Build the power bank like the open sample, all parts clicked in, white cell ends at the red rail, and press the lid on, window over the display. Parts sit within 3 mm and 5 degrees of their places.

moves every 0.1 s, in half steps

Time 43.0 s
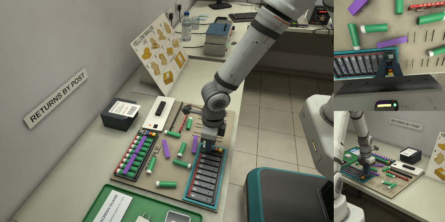C542 R530655378499600500534501594019e581519382

hold
hold
hold
R502506499
R503500501500500500510
R503500501500500500505
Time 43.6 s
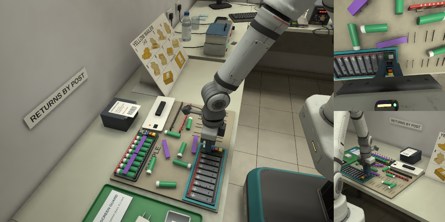C542 R529656378499600500534501594019e582519382

hold
R500500500
R500498500
R500492500
R500484500
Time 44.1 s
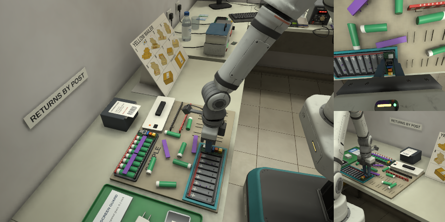C542 R530655378499600500534500594024e582519382

R496478508500492500500
R492476521500480500500
R483482552500454500500
R475490579500430500489
R467496599500410500500
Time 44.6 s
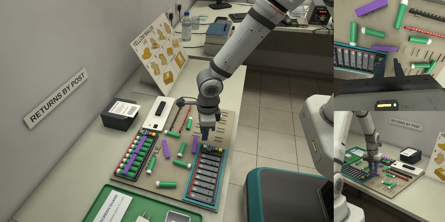C542 R526650390499600499496501600024e583517387

R463498608500400500500
R462500611502396499500
R464500610502396499500
R468500603500402500500
R471498591500414500500
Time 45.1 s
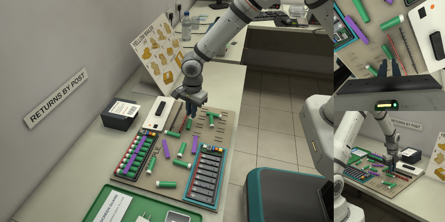C542 R517650418500600499420501559013e579523402

R478500568501436502500
R484500543503458501500
R494500521503478501500
R498498507
R500498500500498500500
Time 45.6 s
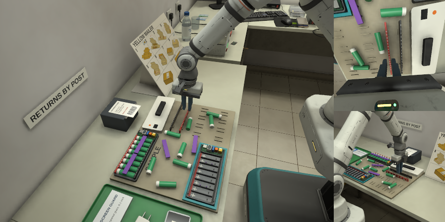C542 R514650426499600500407499536013e577525408

hold
R500500500
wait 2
R500510500
R501522502500498500500
R501532502
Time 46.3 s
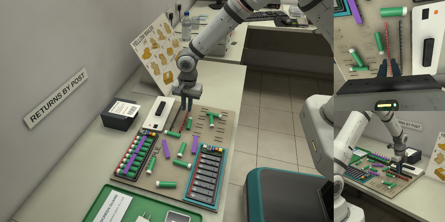C542 R514652427500600500406500535013e576527408

R500532500500498500500
R500524500
R500516500
hold
R500502500500500500487
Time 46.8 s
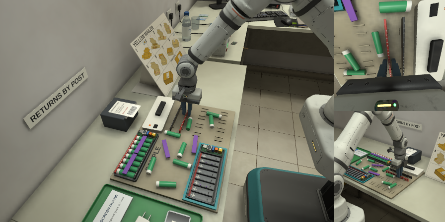C542 R514658427500600500406500534013e574530409

hold
hold
hold
R500498500
R500490500
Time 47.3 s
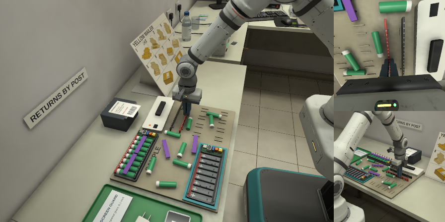C542 R514658427500600500406500534004e574530409

R499480498
R501468491
R503462476
R504462446
R505468417
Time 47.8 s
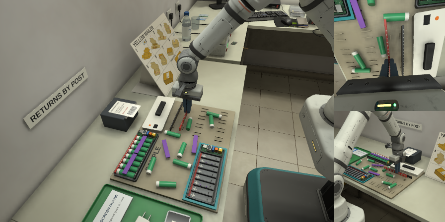C542 R514650421500600500406500534004e577525405

R506480395
R507492384
R506500382
R506502381
R506500381
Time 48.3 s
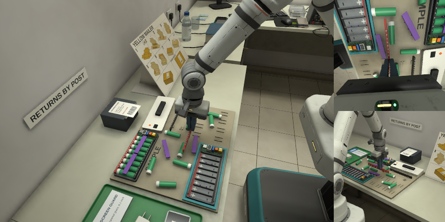C542 R515648392500600500406500534004e579521389

R506498382
R508498386
R506500395
R505504417
R503508442
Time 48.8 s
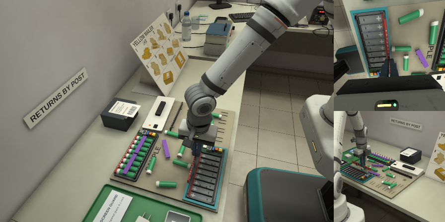C542 R517648364500600500406500534004e580522375

R502516468
R501522485
R499524496
R500522500
R501516502
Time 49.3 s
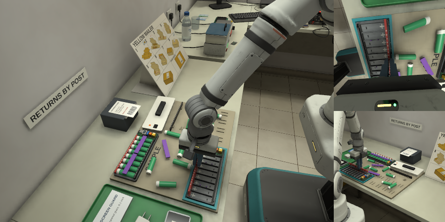C542 R517654360500600500406500534004e577525372

R501508502
hold
R500500500
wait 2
R500502500
R498506501
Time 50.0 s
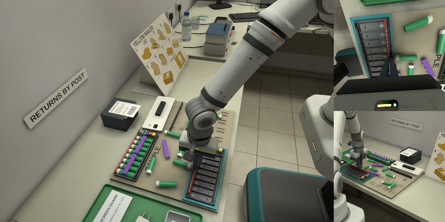C542 R517655360500600500406500534004e577525372

R500506500
R504504499
R506504498
R506504498
R503504497
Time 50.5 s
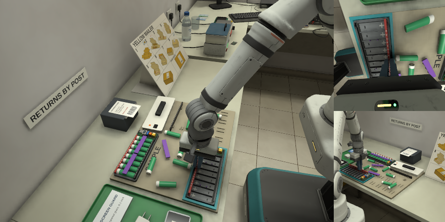C542 R517656360500600500406500534004e576526372

R501504497
R501506496
R498506494
R498506494
R499504496
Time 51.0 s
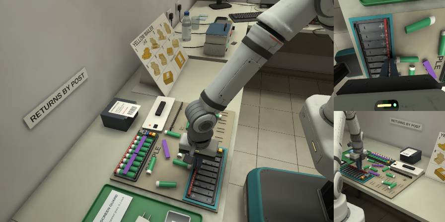C542 R517657359500600500406500534004e576526371

hold
R500502500
R501506502
R501510502
R501510502
R501512502
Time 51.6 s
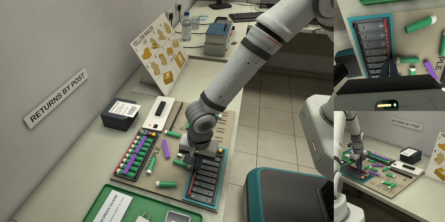C542 R517658359500600499406500534004e575527371

hold
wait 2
R501506502
R501500502500500500510
R501500502500500500508
hold
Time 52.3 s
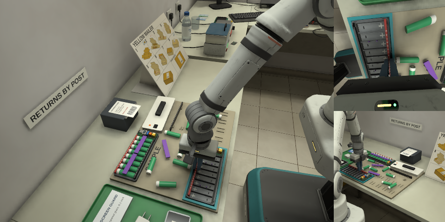C542 R517658359500600499406500534004e575527372

hold
R500496500
R500490500
R500482500
R499474509
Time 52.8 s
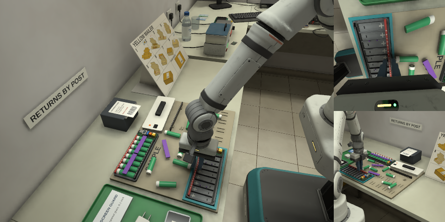C542 R517656360500600499406500534012e576526372

R495468525
R490472560
R484482593
R479492616
R476496628
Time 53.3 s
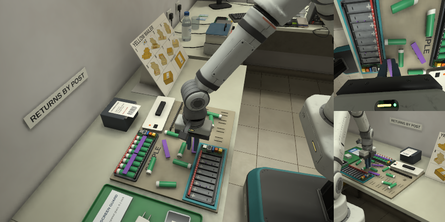C542 R514650377500600499406500534012e577523382

R477500631
R477500631
R477500631
R476498629
R478500621
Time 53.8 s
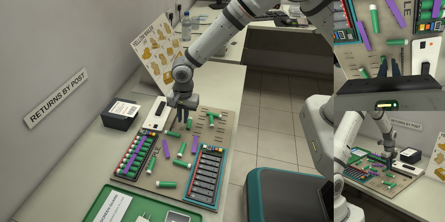C542 R508650411500600499406500534012e574527400

R481500605
R485500578
R491500551
R495498525
R499498509
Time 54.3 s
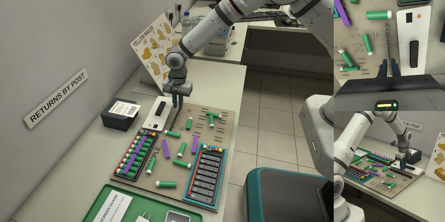C542 R505650429500600499406500534012e573531409

hold
hold
hold
R500512500
R501522502
R501532502
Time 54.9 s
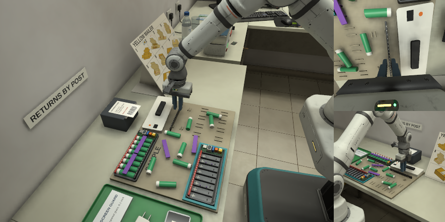C542 R505653430500600499406500534012e572532410

R498532501
R500526500
R500516500
R500506500
R500502500500500500488
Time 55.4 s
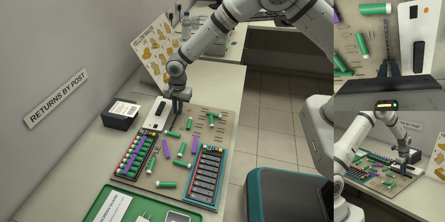C542 R504658430499600500406500534012e570536410

hold
hold
hold
hold
hold
R500498500
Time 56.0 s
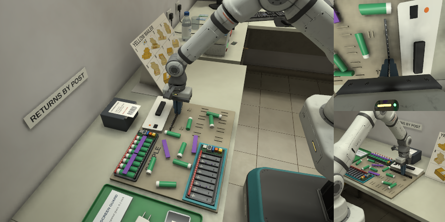C542 R505658430500600499406500534004e570536410

R500490500
R501480497
R503468491
R510460478
R521460449
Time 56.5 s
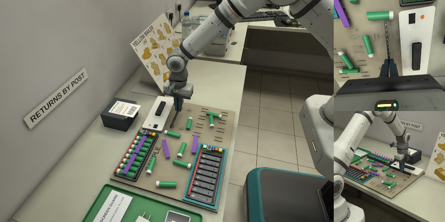C542 R506651427499600500406500534004e572532409

R533466420
R540480397
R544492389
R546498387
R545500385
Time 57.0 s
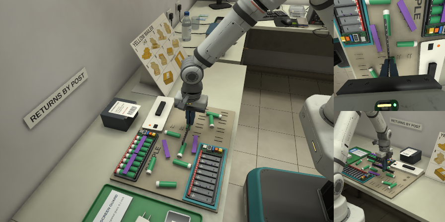C542 R516648400499600500406499534004e579521395

R547500384
R547500384
R545500385
R544500387
R543500392
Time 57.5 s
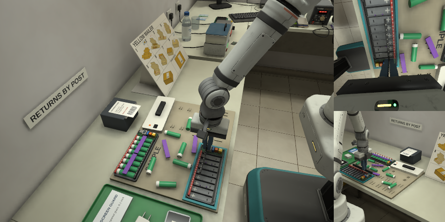C542 R528648370500600500406500534004e585517379

R541500399
R533502418
R523508442
R513514469
R505522488
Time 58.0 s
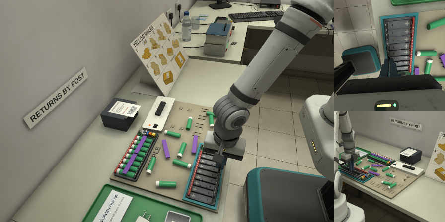C542 R534650354500600500406500534004e588516369

R501524497
R500522500
R500516500
hold
R498502501
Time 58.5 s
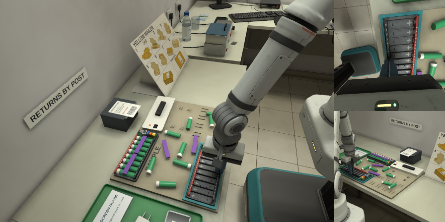C542 R534654353500600499406500534004e585519368

R500500500
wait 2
R500502500
R500506500
R498506501
R496504501
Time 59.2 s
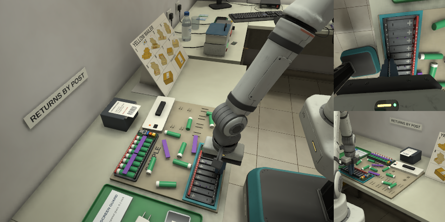C542 R534655354500600499406500534004e584519368

R494504502
R496502501
hold
R497502499
R497504497
R498504494
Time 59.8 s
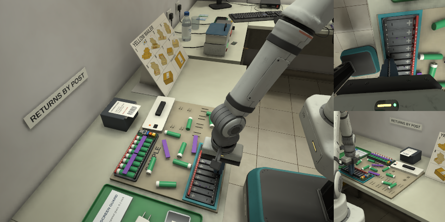C542 R533656354500600500406500534004e583520368

R498504494
hold
R501502496
R501502497
R502506499
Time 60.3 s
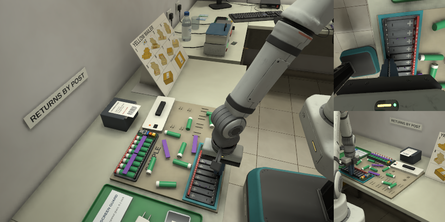C542 R533657353500600500406500534004e583520368

R500510500
R500512500
R500510500
R500510500
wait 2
R500506500
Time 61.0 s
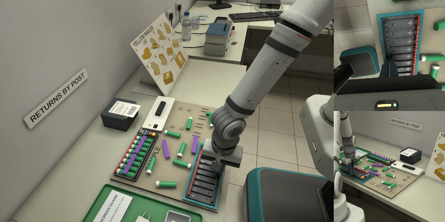C542 R533658353500600499406500534004e582521367

R500502500500500500510
R500500500500500500508
hold
hold
R500498500
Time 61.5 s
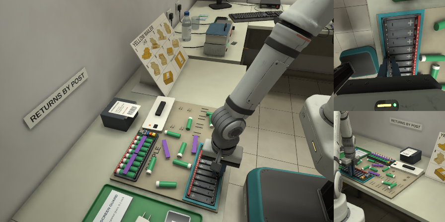C542 R533658353500600499406500534012e582521368

R500492500
R499484498
R491474499500498500500
R475468495500496500500
R442474489500490500500
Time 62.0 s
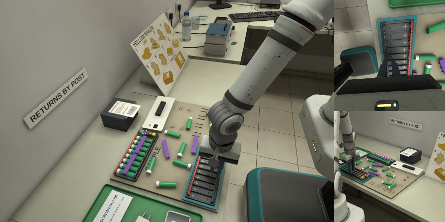C542 R530652353500600499405500532012e584519368

R410482483500482500540
R386492478500478500540
R377498477500478500540
R383500477500478500540
R397500481500480500540
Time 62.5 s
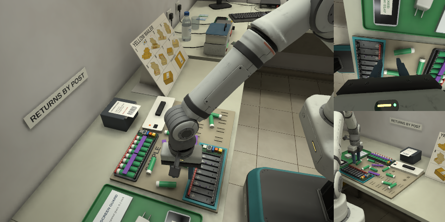C542 R501651347501600499401501513044e572532366

R424500487501486502534
R449500491501492502500
R473500494501496502500
hold
hold
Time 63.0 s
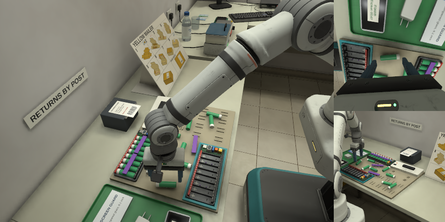C542 R491651345500600500400500508073e566541365

R500498500
hold
hold
hold
R500508500
R497518499
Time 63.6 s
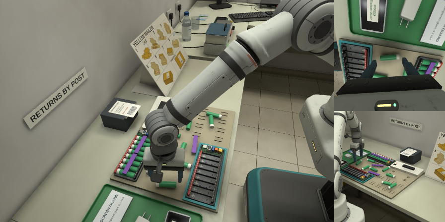C542 R491652345500600500400500508073e566541365

R497528499
R498530501
R500524500
R500514500
hold
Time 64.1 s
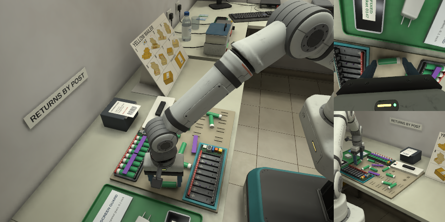C542 R490658345500600500400500508073e564544364

R500502500500500500482
hold
hold
hold
hold
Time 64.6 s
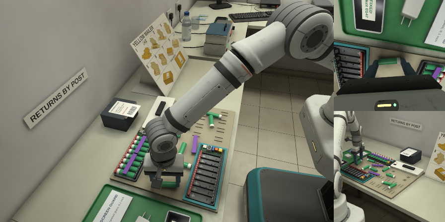C542 R490658345500600500400500508064e564545364

hold
R500498500
R500490500
R503480501
R511468507
R521460514501504502500
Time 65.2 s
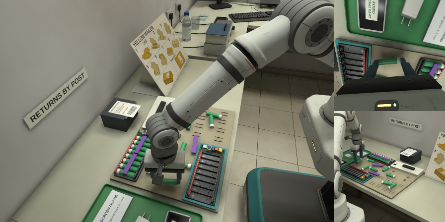C542 R492653346500600500400500508064e565542365

R548458533499510504500
R579466550499516504500
R601478564501520504500
R608490568502522506500
R606498569502520506500
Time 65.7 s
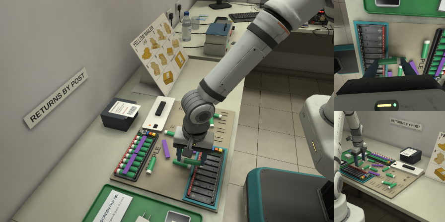C542 R514647360494600501403494524064e579523372

R601498564502520506500
R579500550503516503500
R558502536503512501500
R531506519
R513510508500502500500
